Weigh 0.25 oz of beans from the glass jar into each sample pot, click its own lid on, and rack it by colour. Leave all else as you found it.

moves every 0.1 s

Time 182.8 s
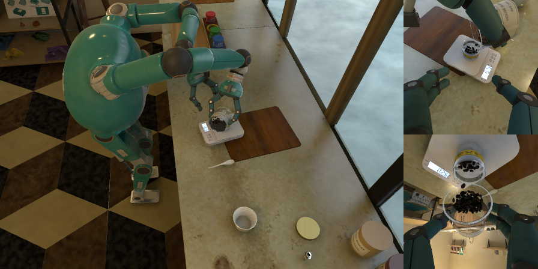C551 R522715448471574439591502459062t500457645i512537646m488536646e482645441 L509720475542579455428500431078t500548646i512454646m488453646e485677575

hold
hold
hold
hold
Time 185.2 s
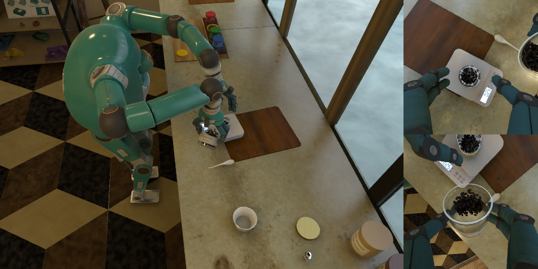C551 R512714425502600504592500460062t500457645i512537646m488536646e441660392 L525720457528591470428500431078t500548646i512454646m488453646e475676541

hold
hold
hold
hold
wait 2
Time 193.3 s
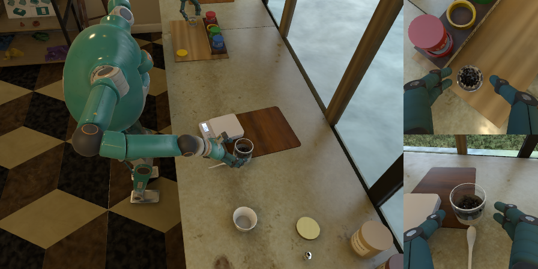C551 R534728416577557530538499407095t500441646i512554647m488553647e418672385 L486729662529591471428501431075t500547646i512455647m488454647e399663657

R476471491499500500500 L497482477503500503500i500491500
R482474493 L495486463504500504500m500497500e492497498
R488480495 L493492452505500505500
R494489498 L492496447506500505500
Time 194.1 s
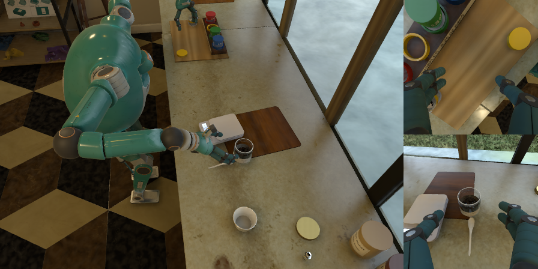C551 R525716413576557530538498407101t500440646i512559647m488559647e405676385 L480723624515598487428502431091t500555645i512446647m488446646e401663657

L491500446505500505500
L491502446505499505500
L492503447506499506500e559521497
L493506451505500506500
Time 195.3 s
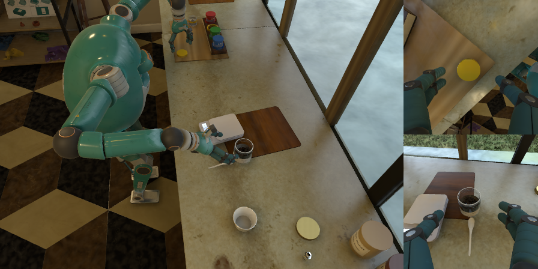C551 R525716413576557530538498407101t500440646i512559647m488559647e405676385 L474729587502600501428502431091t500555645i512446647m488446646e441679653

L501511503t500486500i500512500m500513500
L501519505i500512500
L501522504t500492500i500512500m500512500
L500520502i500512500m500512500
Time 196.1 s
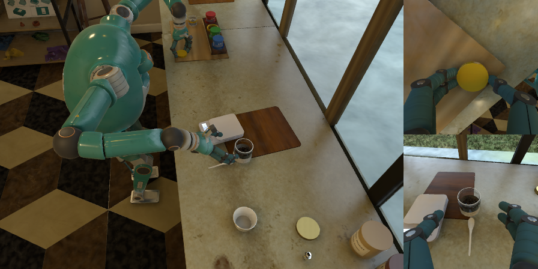C551 R525716413577557530538498407101t500440646i512559647m488559647e405675385 L474741588501600501427502431053t500540645i512469647m488469647e440684654

Lt500490499i500507499m500506499
Lt500481496i500516496m500515496
Lt500472492i500523493m500521493
Lt500472492i500521494m500520494
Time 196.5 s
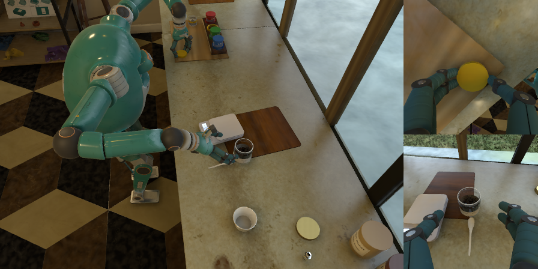C551 R525716413576557530538498407101t500440646i512559647m488559647e406675385 L474741588501600501427501431050t500538645i512470646m488471646e440684654

Lt500471492i500522494m500520495
hold
hold
L501491503
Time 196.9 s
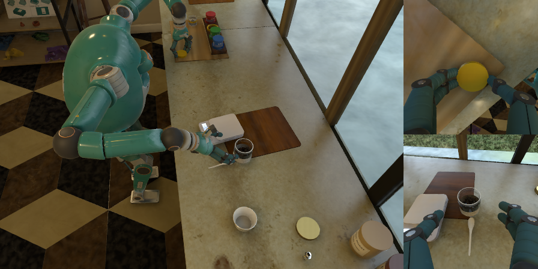C551 R525716413576557530538498407101t500440646i512559647m488559647e406676385 L474741588501600501428501431050t500538645i512470646m488471646e440684654

L502481506
L503475516
R500500500 L505475527
L507480538
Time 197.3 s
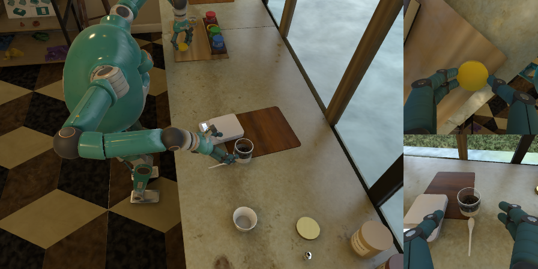C551 R525716413577557530538498407101t500440646i512559647m488559647e406676385 L476731595502600501428502431049t500538645i512470646m488472646e434678656

L509487545
L510493549
L509497550
L509499550501500500500
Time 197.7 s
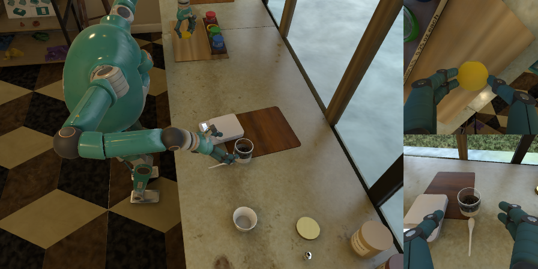C551 R525716413576557530538498407101t500440646i512559647m488559647e406676385 L479728615501600501428501431049t500537645i512470646m488472646e419673659

L510500550
L510500550
L510500550
L510500549
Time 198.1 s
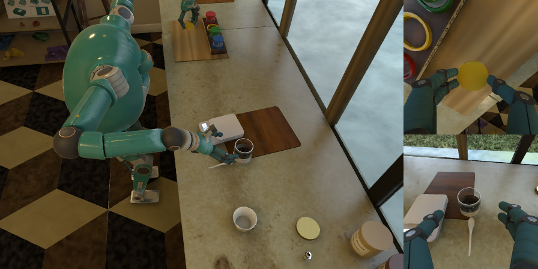C551 R525716413576557530538498407101t500440646i512559647m488559647e406676385 L483727637501600501428502431049t500537645i512470646m488472646e412670659

L509500548
L508500544
L507501538
L506501529
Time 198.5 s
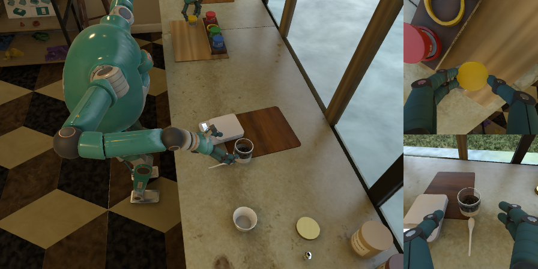C551 R525716413576557530538498407101t500440646i512559647m488559647e406675385 L487727656501600501428502431049t500537645i512470646m488472646e411671660

L504500521
L502500512
L501500504
L500500500501500500500
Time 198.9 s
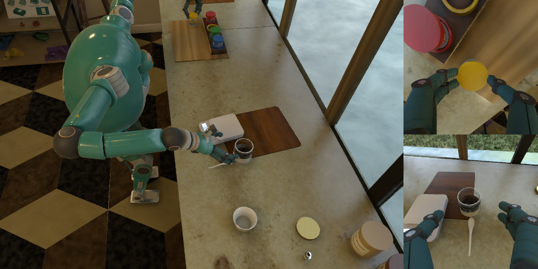C551 R525716413576557530538498407101t500440646i512559647m488559647e406675385 L488728662502600501428502431049t500537645i512470646m488472646e412672660

hold
L500498499t500474494i500520495m500518495
L500489497t500479495i500517496m500514496
L499481492t500482497i500514497m500512497
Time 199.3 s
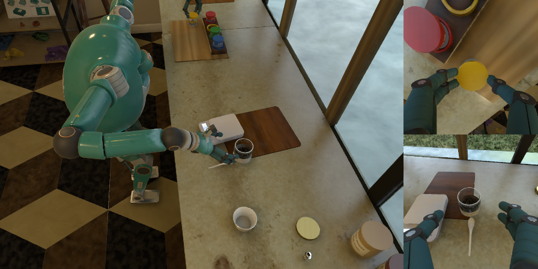C551 R525716413576557530538498407101t500440646i512559647m488559647e406675385 L488726662502600502428502431050t500538645i512470647m488472646e412671660

L496479479t500485497i500512497m500510497
L493482465t500486498i500511498m500509498
L491487455t500487498i500510498m500508498
L490493450t500488498e501494498
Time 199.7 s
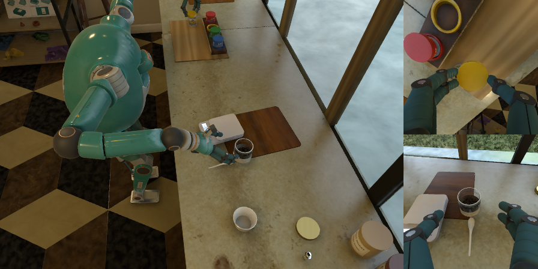C551 R525716413576557530538498407101t500440646i512559647m488559647e406675385 L485718648502600502428503431051t500538645i512469647m488471646e411669659

L490497448t500489499m500507499
L490499448i500510498
L490500448i500509498
L490500448t500489498
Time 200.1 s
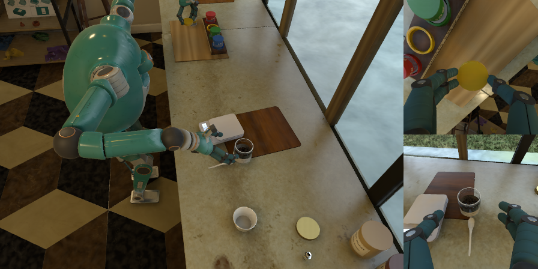C551 R525716413576557530538498407101t500440646i512559647m488559647e406676385 L481717626502600502428503431051t500538645i512470647m488471647e415669659

L490502448
L490504448t500490498
L491509449t500490499m500507499
L491516452e534510492
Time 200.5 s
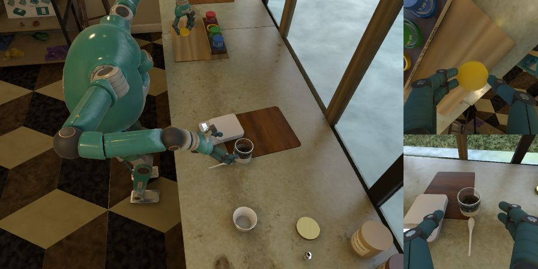C551 R525716413576557530538498407101t500440646i512559647m488559647e406676385 L477719603502600503427503431051t500538645i512469647m488471647e428673657

L492526460e530511491
L494534469
L497536480
L498532490
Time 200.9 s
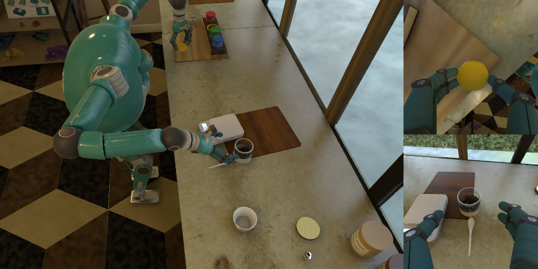C551 R525716413576557530538498407101t500440646i512559647m488559647e406675385 L475732589501600503427503431051t500539646i512470647m488471647e440680654

L499525496499500500500
L500517500499500500500
L500508500
hold
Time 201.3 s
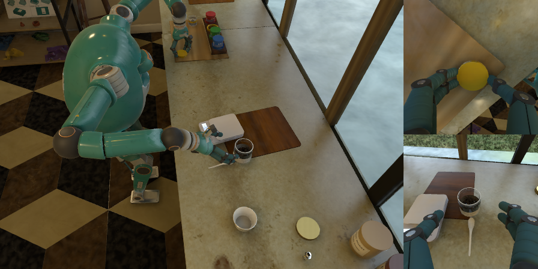C551 R525716413576557530538498407101t500440646i512559647m488559647e406675385 L474740588501600502428502431051t500539646i512470647m488471647e440684654

L500501500
hold
Lt500492499i500506499m500505499
L500499500t500497500i500502500m500502500
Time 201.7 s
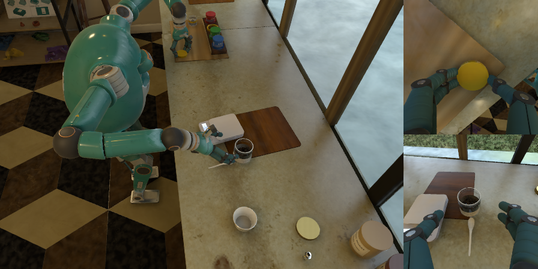C551 R525716413576557530538498407101t500440646i512559647m488559647e406675385 L474740588501600502428502431051t500539646i512470647m488471647e440684654

Lt500501500i500499500m500499500
Lt500502500i500498500m500498500
Lt500503500i500497500m500496500
Lt500504500i500496500m500496500
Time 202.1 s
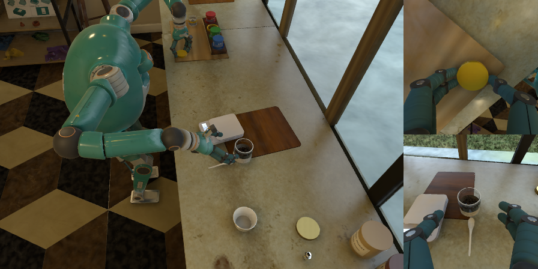C551 R525716413576557530538498407101t500440646i512559647m488559647e406675385 L474740588501600502428502431056t500541646i512467647m488469647e440684654

Lt500512500i500485500m500484500
Lt500517500i500479500m500478500
Lt500512500
Lt500504499m500489499
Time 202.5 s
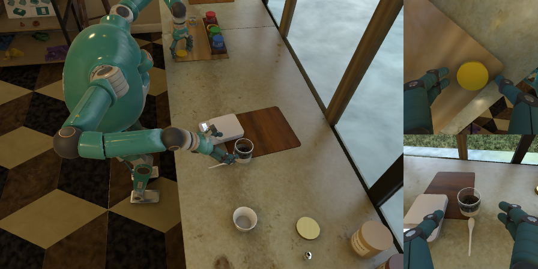C551 R525716413576557530538498407101t500440646i512559647m488559647e406675385 L474740588501600502428502431089t500556646i512450647m488450647e440684654

hold
Lt500499500i500499500
hold
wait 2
L500498500
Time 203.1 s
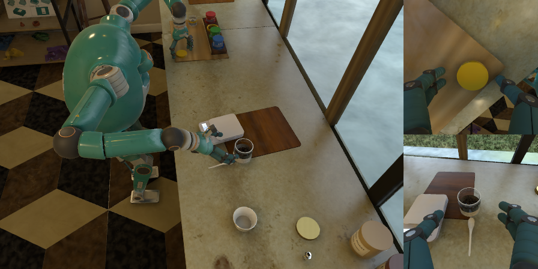C551 R525716413576557530538498407101t500440646i512559647m488559647e406675385 L474740588501600502428502431092t500555646i512446647m488446647e440684654

L500495500
L500491500
L500487500
L500483500
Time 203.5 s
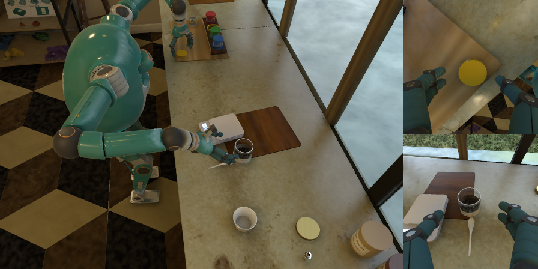C551 R525716413576557530538498407101t500440646i512559647m488559647e406675385 L474735588501600502428502431092t500555646i512446647m488446647e440682654

L500482500
L500483501
L500486501
L500492500
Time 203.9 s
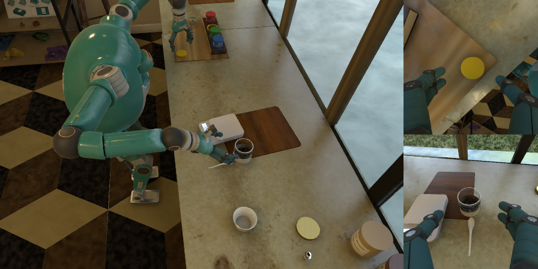C551 R525716413576557530538498407101t500440646i512559647m488559647e406675385 L474729588501600502428502431092t500555646i512446647m488446647e440679653

hold
hold
L499511498t500495500i500503500m500504500
L499521496t500488500i500511500m500512500
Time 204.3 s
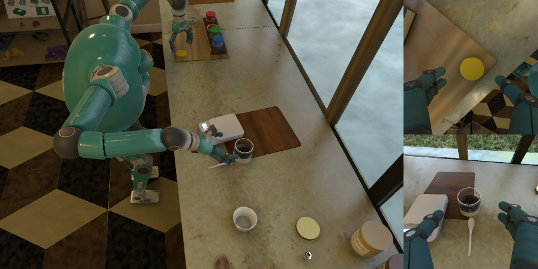C551 R525716413576557530538498407101t500440646i512559647m488559647e406675385 L474732588501600502428502431089t500553646i512447647m488448647e440680653

L499524497i500511500m500512500e502508501
L500521498t500492500i500511500m500512500
L500516499t500496500i500512500m500512500
L500512500499500500500t500497500i500512500m500512500
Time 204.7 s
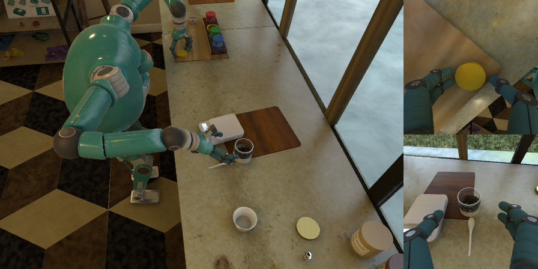C551 R525716413576557530538498407101t500440646i512559647m488559647e406676385 L474740587501600502428502431064t500543646i512461647m488462647e442683653

Lt500495500i500512500m500512500
L500502500t500490500i500511500m500505500
Lt500488500i500505500m500505500
Lt500495500i500501500m500501500
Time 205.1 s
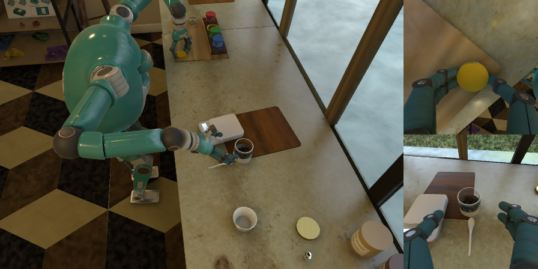C551 R525716413577557530538498407101t500440646i512559647m488559647e406676385 L474741587501600500427501431053t500539646i512470647m488470647e441684654

Lt500491498i500508497m500508498
Lt500481496i500517495m500517496
Lt500472492i500523493m500522493
Li500521494m500520494
Lt500471492i500521494m500520494
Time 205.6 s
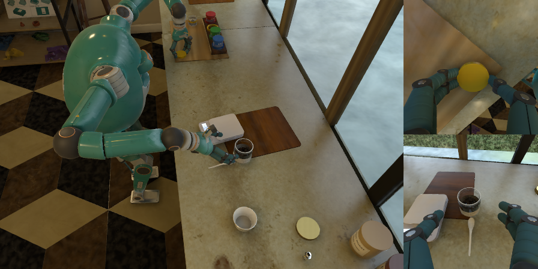C551 R525716413576557530538498407101t500440646i512559647m488559647e406676385 L474741587501600500428501431049t500539645i512472646m488472646e441684654

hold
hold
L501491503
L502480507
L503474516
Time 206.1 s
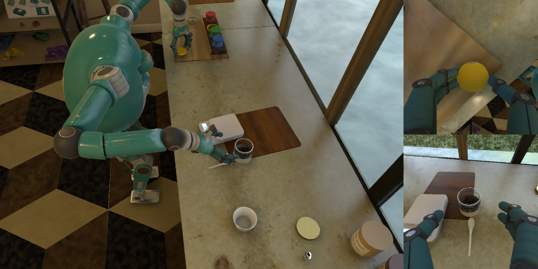C551 R525716413576557530538498407101t500440646i512559647m488559647e406676385 L474735589501600501428501431049t500538645i512472646m488472646e440682654

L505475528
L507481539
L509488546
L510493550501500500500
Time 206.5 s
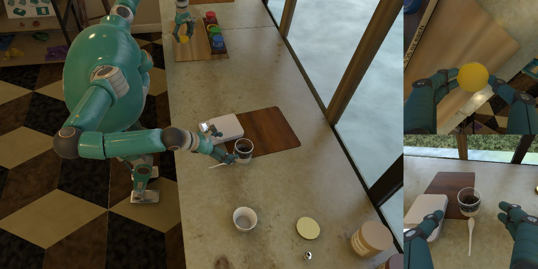C551 R525716413576557530538498407101t500440646i512559647m488559647e406676385 L478728606501600500428501431049t500538645i512472646m488472646e426675658

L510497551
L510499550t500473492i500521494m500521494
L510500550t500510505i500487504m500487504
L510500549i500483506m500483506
